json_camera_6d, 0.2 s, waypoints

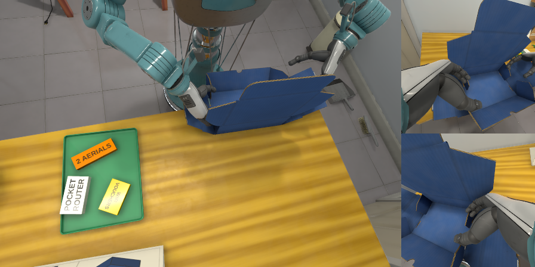R 43 -93 610, 57 -18 80, 17 98 10, 63, tips 15 8 124, 22 87 126, 4 85 125. L 296 -185 625, -81 14 56, -13 -99 6, 62, tips 15 -9 125, 20 -85 125, 4 -86 125. Base. Camera 1449, 12 -32 -94
{"right": {"position": [0.043, -0.093, 0.610], "rotation": [0.804, -0.076, -0.590, 0.167, 0.981, 0.101], "gripper": 0.063, "thumb": [0.015, 0.008, 0.124], "index": [0.022, 0.087, 0.126], "middle": [0.004, 0.085, 0.125]}, "left": {"position": [0.296, -0.185, 0.625], "rotation": [-0.566, 0.024, -0.824, -0.128, -0.990, 0.059], "gripper": 0.062, "thumb": [0.015, -0.009, 0.125], "index": [0.020, -0.085, 0.125], "middle": [0.004, -0.086, 0.125]}, "base": [0.000, 0.000, 0.000]}

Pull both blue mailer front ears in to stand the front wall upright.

{"right": {"position": [0.042, -0.094, 0.616], "rotation": [0.810, -0.061, -0.583, 0.161, 0.980, 0.121], "gripper": 0.063, "thumb": [0.015, 0.009, 0.124], "index": [0.018, 0.085, 0.125], "middle": [0.005, 0.085, 0.125]}, "left": {"position": [0.295, -0.230, 0.643], "rotation": [-0.588, -0.115, -0.801, -0.157, -0.955, 0.253], "gripper": 0.062, "thumb": [0.015, -0.009, 0.125], "index": [0.021, -0.085, 0.125], "middle": [0.005, -0.086, 0.125]}, "base": [0.000, 0.000, 0.000]}
